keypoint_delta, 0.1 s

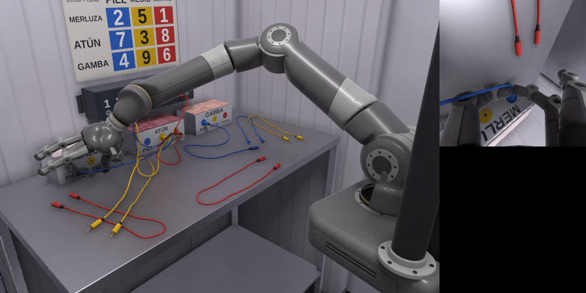R -413 432 863, -69 72 -12, -54 -62 -57, 0, tips 0 -13 157, 30 98 175, 0 9 159, -30 98 175. Base. Camera 475, -1 39 92, 100 2 0

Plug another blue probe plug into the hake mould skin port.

R495499508502503502497498497t500512493i500499501m500481488r500497501 B500500500
